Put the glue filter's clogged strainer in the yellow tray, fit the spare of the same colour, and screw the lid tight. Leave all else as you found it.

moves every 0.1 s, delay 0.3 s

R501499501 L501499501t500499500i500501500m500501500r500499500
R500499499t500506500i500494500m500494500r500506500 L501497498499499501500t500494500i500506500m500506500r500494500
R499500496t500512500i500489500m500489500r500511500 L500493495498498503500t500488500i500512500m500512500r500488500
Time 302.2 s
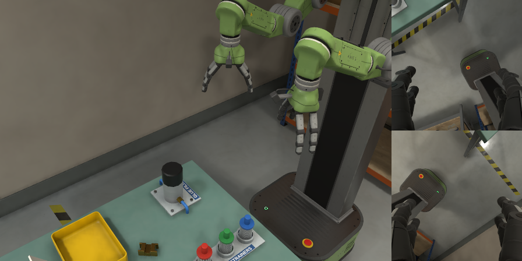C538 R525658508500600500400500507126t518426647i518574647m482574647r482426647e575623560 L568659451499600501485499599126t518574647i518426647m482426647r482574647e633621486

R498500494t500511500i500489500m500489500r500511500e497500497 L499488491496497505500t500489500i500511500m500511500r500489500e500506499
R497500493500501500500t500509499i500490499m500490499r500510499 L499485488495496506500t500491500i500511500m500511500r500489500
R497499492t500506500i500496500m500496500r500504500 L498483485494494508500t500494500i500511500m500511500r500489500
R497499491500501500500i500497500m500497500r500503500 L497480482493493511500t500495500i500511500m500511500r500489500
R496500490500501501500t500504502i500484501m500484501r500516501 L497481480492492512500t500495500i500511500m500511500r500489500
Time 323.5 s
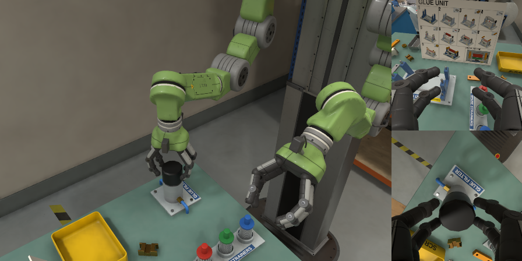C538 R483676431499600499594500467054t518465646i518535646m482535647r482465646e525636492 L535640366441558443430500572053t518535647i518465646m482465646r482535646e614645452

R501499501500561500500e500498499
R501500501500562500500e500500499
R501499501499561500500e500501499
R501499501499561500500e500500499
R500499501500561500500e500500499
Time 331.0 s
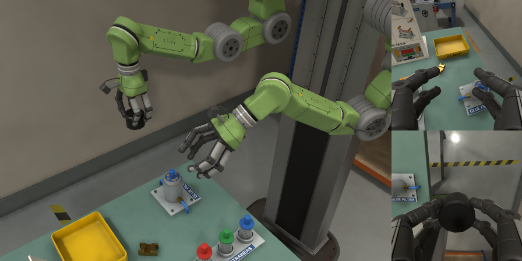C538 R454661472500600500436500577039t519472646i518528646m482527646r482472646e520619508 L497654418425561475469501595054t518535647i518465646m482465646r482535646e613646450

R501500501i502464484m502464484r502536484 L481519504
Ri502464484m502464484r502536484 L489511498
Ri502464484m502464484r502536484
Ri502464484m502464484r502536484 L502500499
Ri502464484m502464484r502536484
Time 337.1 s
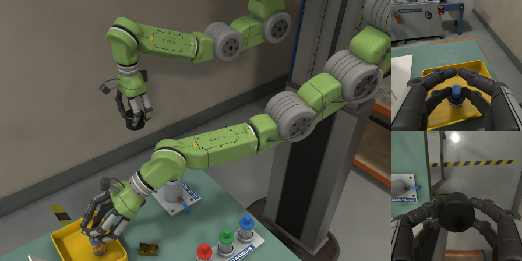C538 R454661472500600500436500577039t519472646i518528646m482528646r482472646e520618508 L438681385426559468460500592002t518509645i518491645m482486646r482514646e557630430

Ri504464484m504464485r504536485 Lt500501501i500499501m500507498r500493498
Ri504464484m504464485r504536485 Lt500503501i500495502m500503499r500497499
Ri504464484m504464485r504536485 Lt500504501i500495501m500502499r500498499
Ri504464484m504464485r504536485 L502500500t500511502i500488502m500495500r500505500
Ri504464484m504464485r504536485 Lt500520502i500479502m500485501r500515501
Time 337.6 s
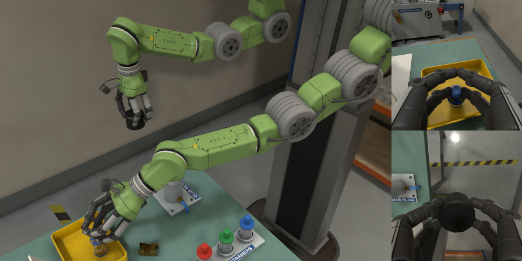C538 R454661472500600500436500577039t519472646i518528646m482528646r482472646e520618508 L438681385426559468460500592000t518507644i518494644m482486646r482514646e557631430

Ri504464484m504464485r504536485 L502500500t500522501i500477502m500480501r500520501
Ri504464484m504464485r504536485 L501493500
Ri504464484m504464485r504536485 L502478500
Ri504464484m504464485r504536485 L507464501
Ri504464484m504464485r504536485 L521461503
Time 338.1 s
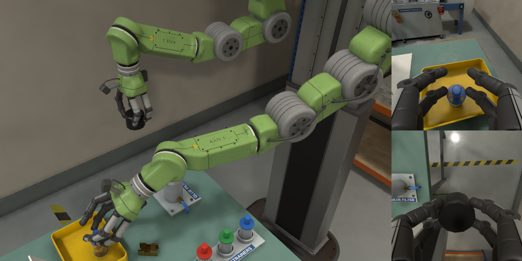C538 R454661472500600500436500577039t519472646i518528646m482528646r482472646e520618508 L439682385426559468460500592038t518528647i518474647m482474647r482526647e557631430

Ri504464484m504464485r504536485 L536468505500499500500
Ri504464484m504464485r504536485 L548484506500498499500
Ri504464484m504464485r504536485 L555497506500497499500
Ri504464484m504464485r504536485 L557504506500497500500
Ri504464484m504464485r504536485 L556504506500497500500
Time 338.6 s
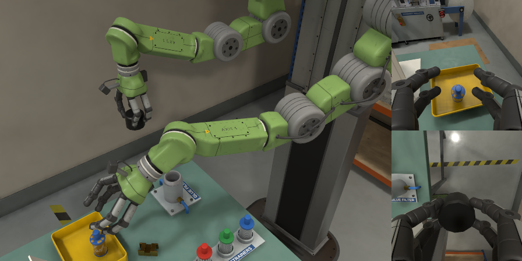C538 R454661472500600500436500577039t519472646i518528646m482528646r482472646e520618508 L446667386426559468460500592053t518534647i518465647m482465647r482535647e565634433

Ri504464484m504464485r504536485 L556504507500497499500
Ri504464484m504464485r504536485 L557504507500497499500
Ri504464484m504464485r504536485 L557505507500496500500
Ri504464484m504464485r504536485 L557505507500496500500
Ri504464484m504464485r504536485 L557504507500496499500
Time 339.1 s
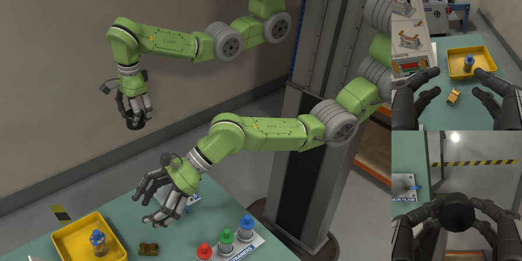C538 R454661472500600500436500577039t519472646i518528646m482528646r482472646e520618508 L475667389428560464455500590053t518534647i518465647m482465647r482535647e590643441

Ri504464484m504464485r504536485 L557504507501495499500
Ri504464484m504464485r504536485 L556504507501495500500
Ri504464484m504464485r504536485 L556505506500495500500
Ri504464484m504464485r504536485 L555505507500494499500
Ri504464484m504464485r504536485 L549504506500494499500
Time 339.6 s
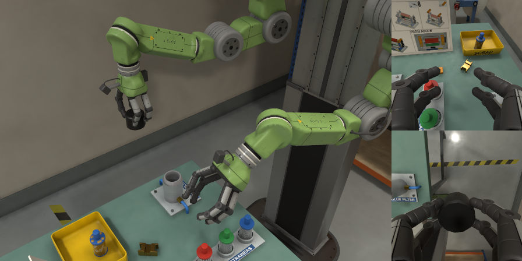C538 R454661472500600500436500577039t519472646i518528646m482528646r482472646e520618508 L504669393432561460449500586053t518534647i518465647m482465647r482535647e615645451

Ri504464484m504464485r504536485 L538503505500495500500
Ri504464484m504464485r504536485 L524502503500497500500
Ri504464484m504464485r504536485 L511501501
Ri504464484m504464485r504536485 L503500500
Ri504464484m504464485r504536485
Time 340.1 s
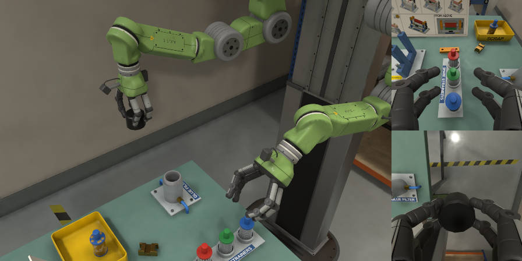C538 R455661472500600500436500577039t519472646i518528646m482528646r482472646e520618508 L530671396436561454442500581053t518534647i518465647m482465647r482535647e636641464

Ri504464484m504464485r504536485
Ri504464484m504464485r504536485 L501502500t500495500i500505500m500505500r500495500
Ri504464484m504464485r504536485e500499500 L499509500t500490500i500511500m500510500r500490500e499507498
Ri504464484m504464485r504536485 L497515499t500488500i500513500m500512500r500487500
Ri504464484m504464485r504536485 L497518499t500487500i500513500m500512500r500487500
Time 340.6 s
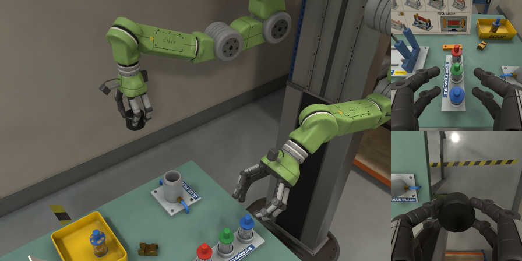C538 R454661472500600500436500577039t519472646i518528646m482528646r482472646e520618508 L532671396436562453441500581053t518534647i518465647m482465647r482535647e638640465

Ri504464484m504464485r504536485 L498516499t500487500i500513500m500513500r500487500
Ri504464484m504464485r505536485 L499513500t500492500i500508500m500512500r500488500
Ri504464484m505464485r505536485 L500509500t500496499i500507498m500506498r500493498
Rt498525491i504464484m505464485r505536485 Lt500492497i500512496m500511496r500489496
Ri505464484m505464485r505536485 Lt500489495i500516493m500515493r500485493
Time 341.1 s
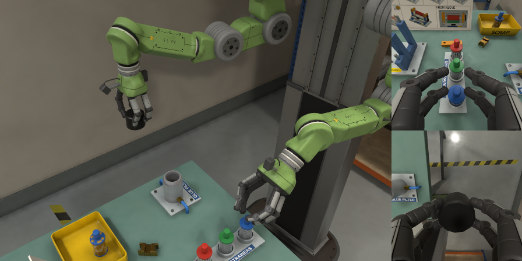C538 R454661472500600500436500577039t519472646i518528646m482528646r482472646e520618508 L531679396436562453441500581019t518517647i518482647m482480647r482519647e637643464

Ri505464484m505464485r505536485
Ri505464484m505464485r505536485 Lt500497499i500505498m500512495r500488495
Ri505464484m505464485r505536485 Lt500503502i500496502m500504499r500496499
Ri505464483m505464484r505536485 L501494500t500503501
Ri505464483m505464484r505536485 L501480501i500497501m500504499
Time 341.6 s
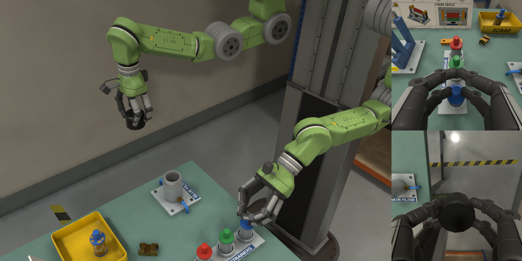C538 R454661472500600500436500577039t518472646i518528646m482528646r482472646e520618508 L530681395436561453441500581000t518507644i518495643m482486646r482513646e636643464

Ri505464484m505464485r505536485 L500463501t500498499i500503499m500508497r500491497
Rt499525490i504464484m505464484r505536485 L500451501t500494497i500509496m500514494r500486494
Ri504464484m505464484r505536485 L496449503499501500500t500494497i500509495m500515494r500485493
Ri504464483m505464484r505536484 L485457511500505500500t500497499i500505498m500512496r500488495
Ri504463483m505463484r505537484 L472471520500509500500t500503502i500496502m500504499r500496499
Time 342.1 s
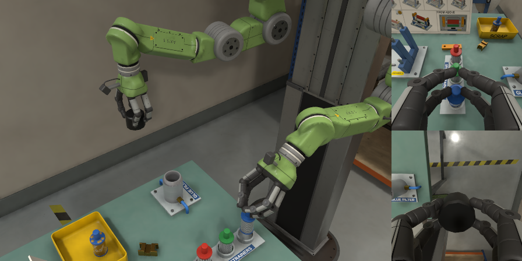C538 R454661472500600500436500577039t518472646i518528646m482528646r482472646e520618508 L530671396436562453441500581000t518509645i518493644m482486646r482513647e636642464

Rt499526490i504463483m504463484r505537484 L463487527500512500500
Ri504463483m504463483r504537484 L458498530500513500500t500502501i500497501
Ri504463483m504463483r505537484 L456502532500513500500t500498499i500503499m500508497r500491497
Ri504463483m504463484r505537484 L456503532500512500500t500494497i500509496m500514495r500486494
Ri504463483m504463484r505537484 L456502533500512501500t500493497i500509496m500515494r500485494
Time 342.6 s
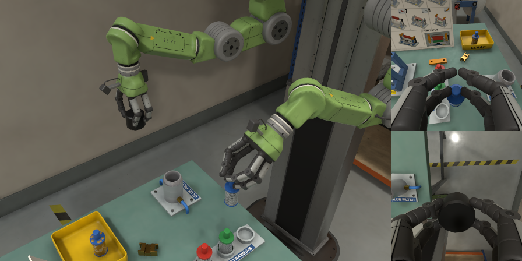C538 R454661472500600500436500577039t518472646i518528646m482528646r482472646e520618508 L517655405431562462452500588002t518510646i518492645m482485646r482514647e629641457

Ri504463483m504463484r505537484 L457502532501512501500t500496498i500505497m500512495r500488494
Ri504463483m505463484r505537484 L457502532501511501500t500503501i500496501m500504499r500496498
Ri504463483m505463484r505537485 L461502529500509500500
Ri504463483m505463484r505537485 L470502522500507500500t500502501
Rt499525490i504463483m505463484r505536484 L481501514t500498499i500503499m500508497r500491497
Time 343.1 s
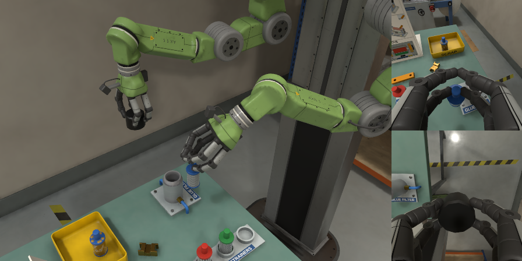C538 R454661472500600500436500577039t518472646i518528646m482528646r482472646e520618508 L494657421425562477472500596000t518507644i518495644m482486646r482513646e615643450

Ri504464483m505463484r505537484 L492500507501502501500t500494497i500509496m500514494r500486494
Ri504463483m505463484r505537484 Lt500493497i500509496m500515494r500485494
Rt499526490i504463483m504463484r504537484 Lt500497499i500505498m500512495r500487495
Ri504463483m504463484r504537484 Lt500503502i500496502m500504499r500496499
Ri504463483m504463484r504537484 Lt500503501
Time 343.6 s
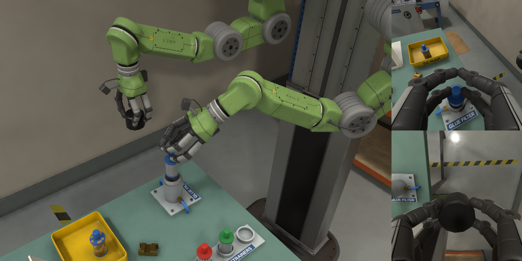C538 R454661472500600500436500577039t518472646i518528646m482528646r482472646e520618508 L482658430423562484480500598000t518508644i518495643m482486646r482513646e603643449

Ri504463483m504463484r504537484 Li500497501
Ri504463483m504463484r505537484 Lt500497498i500503498m500509496r500491496
Ri504463483m504463484r505537484 Lt500493497i500509496m500514494r500485494
Ri504463483m505463484r505537484 L501500500i500509496m500514494e502493500
Ri504463483m505463484r505537484 L501506501e503495500
Ri504463483m505463484r505537484 L500512501t500502501i500498501m500505498r500495498e503500500
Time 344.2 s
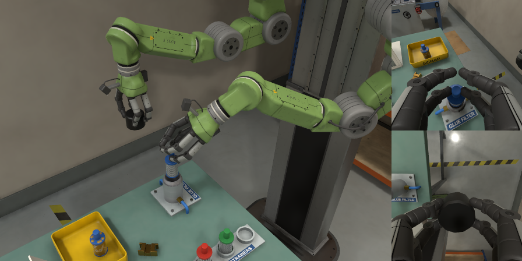C538 R454661472500600500436500577039t519472646i518528646m482528646r482472646e520618508 L482658430423562484480500598001t518509645i518492644m482486646r482514646e603643449

Ri504463483m505463484r505537484e499500500 L501519501t500503502i500496502m500504499r500496499e502506500
Ri504463483m505463484r505537484 L501522500t500502501i500497501
Ri504463483m505463484r505537484 L501526500t500499500i500501500m500507498r500493498
Ri504463483m505463484r505537484 L501526500t500495498i500507497m500512495r500487495
Ri504463483m505463484r505537484 L502521500t500494497i500509496m500515494r500485494
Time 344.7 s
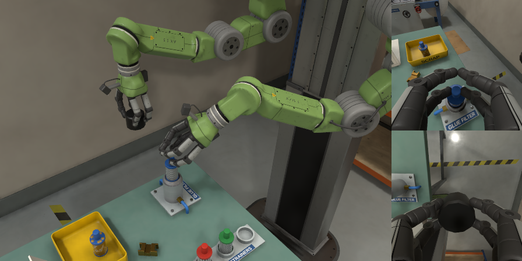C538 R454661472500600500436500577039t519472646i518528646m482528646r482472646e520618508 L481662430423562484480500598000t518509645i518493644m482486646r482514646e604642449

Ri504463483m505463484r505537484 L502514500
Ri504463483m505463484r505537484 L502506500t500502501i500498501m500505499r500495498
Ri504463483m505463484r505537484 Lt500503501i500497501m500504499r500496498
Ri504463483m505463484r505537484 L501500501i500497501
Ri504463483m505463484r505537484 Lt500498499i500503499m500509496r500490496
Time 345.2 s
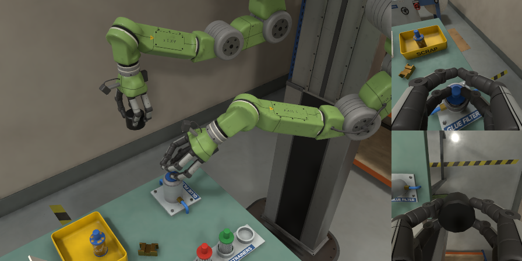C538 R454661472500600500436500577039t519472646i518528646m482528646r482472646e520618508 L481674430423561484480500598000t518507644i518495644m482486646r482513646e606645449

Ri504463483m505463484r505537484 Lt500495498i500506497m500512495r500488495
Ri504463483m505463484r505537484 L501501500t500503500i500498500m500504498r500496498
Ri504463483m505463484r505537484 Lt500517502i500482502m500490500r500510500
Ri504464483m505463484r505537484 L502501500t500525502i500472503m500480501r500520501
Ri504464483m505463484r505537484 L502498500t500521501i500476502m500480501r500521501
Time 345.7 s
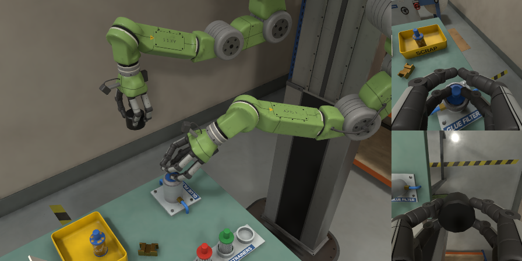C538 R454661472500600500436500577039t519472646i518528646m482528646r482472646e520618508 L481675430423561484480500598000t518508645i518494644m482486646r482513646e606645449

Ri504463483m505463484r505537484 L505483501r500514500
Ri504463483m505463484r505537484 L509468499i500494500m500495500r500506500
Ri504463483m505463484r505537484 L514464486500497499500
Ri504463483m505463484r505537484 L518468471500493498500
Ri504463483m505463484r505537484 L520477460500490498500
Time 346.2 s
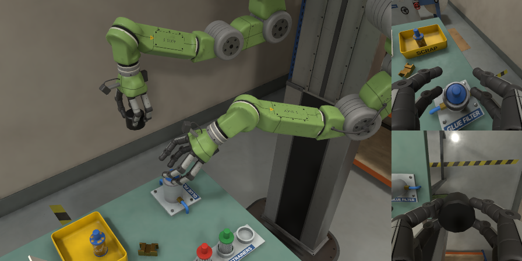C538 R454661472500600500436500577039t519472646i518528646m482528646r482472646e520618508 L482673430423562484480500598050t518534647i518468647m482467647r482533647e607644449

R502499498500499500500i504463483m505463484r505537484 L522485455500488499500
R506500487500493500500i504463483m505463484r505537484 L524489454500487499500
R512500474500486500500i504463483m505463484r505537484 L526489455500487499500
R519500463500480500500i504463483m505463484r505537484 L529489456499487499500
R524500458500477501500i504463483m505463484r505537484 L531488457499487500500
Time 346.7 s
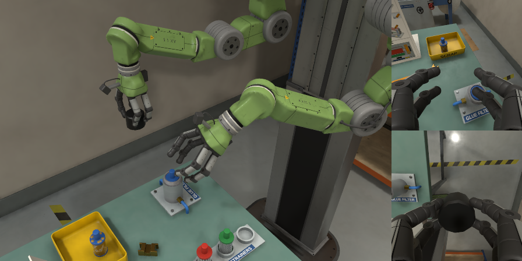C538 R454661472500600500436500577039t519472646i518528646m482528646r482472646e520617508 L491659415427563475468500595053t518535646i518466646m482465647r482535647e609641449

R528501456500475501500i504464483m505463484r505537484 L533489458499487501500
R530501457499475500500i504464483m505463484r505537484 L534489460498487501500
R532500459499475499500i504463483m505463484r505537484 L536488463498487501500
R533501462499475500500i504463483m505463484r505537484 L538488465498487502500
R533502465499476500500i504463483m505463484r505537484 L540489466498487502500
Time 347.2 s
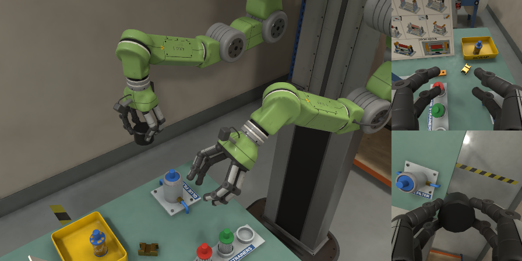C538 R464662453499600501413499549039t519472646i518528646m482528646r482472646e521617502 L506653391434563459447500585053t518535646i518466646m482465647r482535647e612640450

R531504469499479500500i504463483m505463484r505537484e507494489 L540489469497487502500
R522511480500486500500i505463483m505463484r505537484e504493495 L536490474497489503500e506503508
R511519491499493500500i505464483m505463484r505537484 L529492481498491503500
R504523498499498499500i505464483m505463484r505537484 L517496490
R500519500i505464483m505463484r505537484 L505496497499498500500
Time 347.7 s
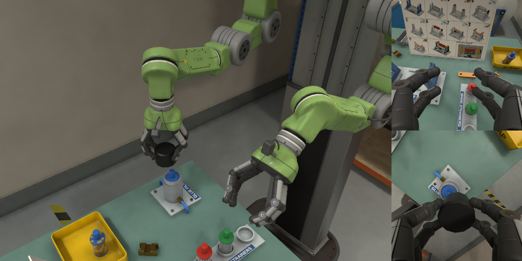C538 R481663433500600500400500508039t519472646i518528646m482528646r482472646e525615495 L526647372444560443429501571053t518535646i518466646m482465647r482535647e617638454

R499511501i505463483m505463484r505537484
Ri505463483m505463484r505537484e500507500 Le500499499
R501499502i505463483m505463484r505537484
Ri505463483m505463484r505537484
Ri505464483m505463484r505537484
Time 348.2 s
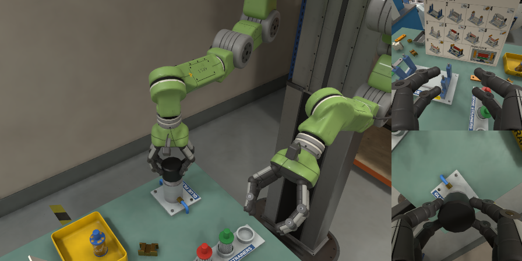C538 R483673430500600500400500502039t519472646i518528646m482528646r482472646e526618494 L534645366447557438424500565053t518535646i518466646m482465647r482535647e618639456

Ri505464483m505463484r505537484
Ri505464484m505463484r505537485
R500500501i505463483m505463484r505537484 L500500501
R500500501i505463483m505463484r505537484 L500500502
Ri505464483m505463484r505537484
Ri505464484m505463484r505537485
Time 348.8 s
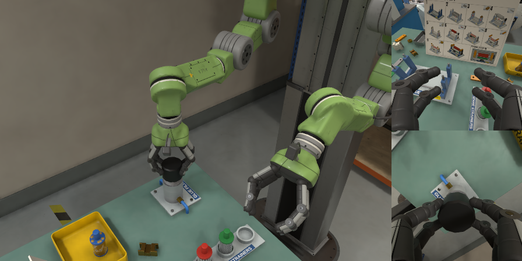C538 R484673430500600500400500502039t519472646i518528646m482528646r482472646e526619494 L534645366447557438424500565053t518535646i518466646m482465647r482535647e618639456

Ri505464484m505463484r505537485
Ri505463483m505463484r505537484
Ri505464483m505463484r505537484
R501501501i505464484m505463484r505537485
R501503502i505464484m505463484r505537485
R501505502i505464483m505463484r505537484
R500506501i505464483m505463484r505537484
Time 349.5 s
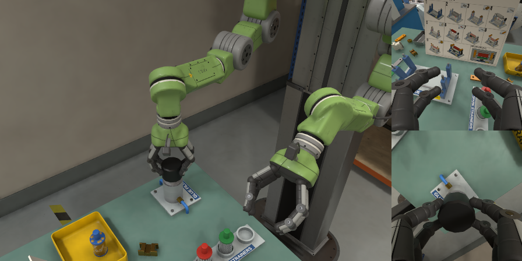C538 R483673430500600500400500502039t519472646i518528646m482528646r482472646e526619494 L534645367447557438424500565053t518535646i518466646m482465647r482535647e618639456

R500506501i505464484m505463484r505537485
R500505501500509500500i505464484m505463484r505537485
R501502501500525500500i505463483m505463484r505537484
R500501501500541500500i505464484m505463484r505537485
R500501501500553500500i505463483m505463484r505537484
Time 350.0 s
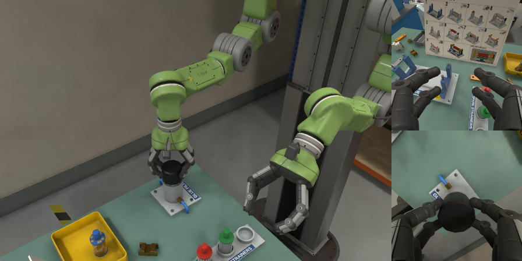C538 R483676431500600500400500503039t519472646i518527646m482527646r482472646e526620495 L534645367447557438424500565053t518535646i518466646m482465647r482535647e618639456

R500501501500559500500i505464484m505463484r505537485
R500501501500561500500i505464484m505463484r505537485
R500501501500561500500i505464484m505463484r505537485
R500501501500561500500i505464484m505463484r505537485
R500501501500561500500i505464484m505463484r505537485
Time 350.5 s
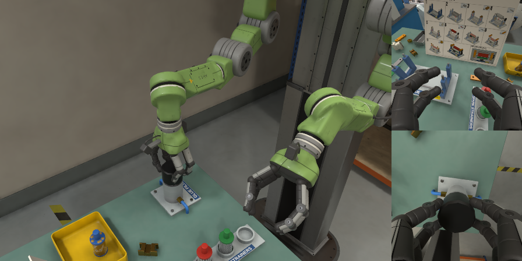C538 R483676431500600500436500577039t519472646i518528646m482528646r482472646e526624494 L534645367447557438424500565053t518535646i518466646m482465647r482535647e618639456

R500501501500561500500i505464484m505463484r505537485
R500501501500561500500i505464484m505463484r505537485
R500501501500561500500i505464484m505463484r505537485
R500501501500561500500i505464484m505463484r505536485
R500501501500561500500i505464484m505464484r505537485
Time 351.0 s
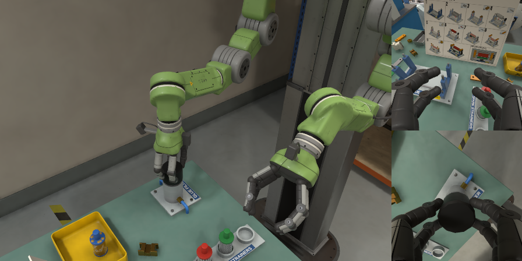C538 R484676431500600500539500592039t519472646i518528646m482528646r482472646e525630493 L534645367447557438424500565053t518535646i518466646m482465647r482535647e618639456

R500501501500561500500i505464484m505464484r505536485
R500500501500561500500i505464484m505464484r505537485
R500500501501561500500i505463484m505463484r505537485
R500500501500561500500i505463483m505463484r505537484e499503499
R500500501500561500500i505463483m505463484r505537484
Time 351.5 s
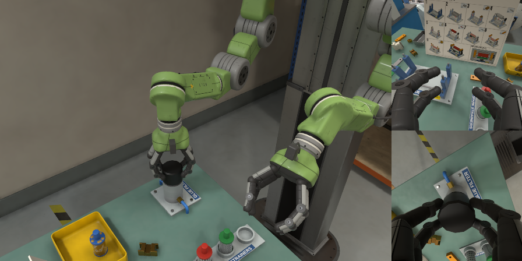C538 R484676431500600499600500507039t519472646i518528646m482528646r482472646e525635493 L534645367447557438424500565053t518535646i518466646m482465647r482535647e618639456

R500500501500560500500i505464484m505463484r505537485e499501499
R500500501500560500500i505464484m505463484r505537485e499499499 Le499503499
R500500501500560500500i505464484m505463484r505537485
R500500501500561500500i505464484m505464484r505537485e499501499
R500500501500561500500i505464484m505463484r505537485e500500500
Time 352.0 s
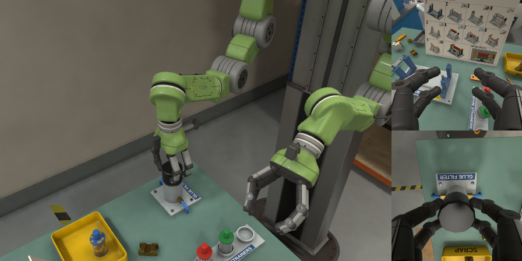C538 R484676431500600500551500414039t519472646i518528646m482528646r482472646e524637492 L534645367447557438424500565053t518535646i518466646m482465647r482535647e618639456

R500500501499560500500i505464483m505463484r505537484e500500501
R500500501499560500500i505464483m505463484r505537484
R500500501500561500500i505464484m505463484r505537485e499501499
R500500501500561500500i505463484m505463484r505537485
R500500501499557500500i505463483m505463484r505537484
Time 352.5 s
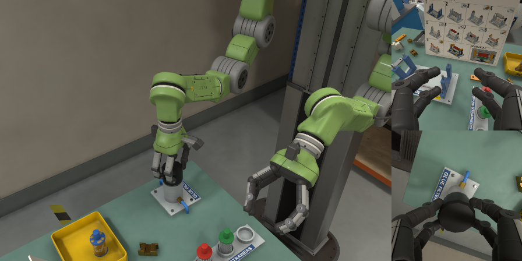C538 R484676431500600500447500415039t519472646i518528646m482528646r482472646e524637492 L534645367447557438424500565053t518535646i518466646m482465647r482535647e618639456

R500500501499551500500i505463484m505463484r505537485
R500499501500537500500i505463484m505463484r505537485
R500499501500518500500i505463484m505463484r505537485
Ri505464484m505463484r505537485
Ri505464484m505463484r505537485
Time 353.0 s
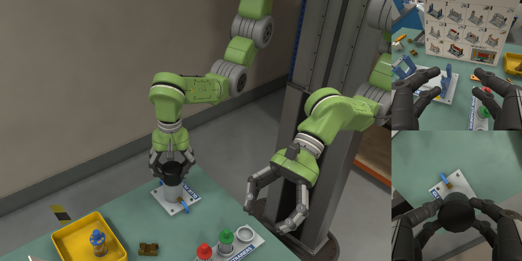C538 R483676431500600500400500499039t519472646i518528646m482527646r482472646e524640491 L534645367447557438424500565053t518535646i518466646m482465647r482535647e618639456

Ri505464484m505464484r505537485
Rt499513496i503480494m503480494r503520494
R500498501t500499500i500499500m500499500r500501500
Ri500501500m500501500r500499500
R501498501t500499500i500501500m500501500r500499500
Rt500499500i500501500m500502500r500499500
Rt500498500i500502500m500502500r500499500
R501498501500491500500t500497500i500503500m500504500r500497500
R500498501500475500500i500503500m500503500
R500499501500458500500t500499500i500503500m500503500
